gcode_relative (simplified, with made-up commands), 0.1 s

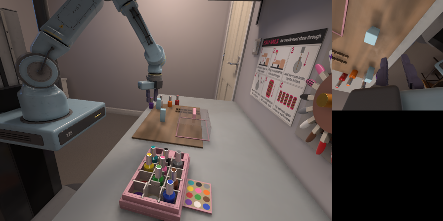R 430 225 115, 0 -1 -100, -71 -71 1, 27. Base. Camera 604 -494 342, -14 92 -36, 98 18 6

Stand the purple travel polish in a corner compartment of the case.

G91 G1 X-6.3 Y23.4 Z-0.5
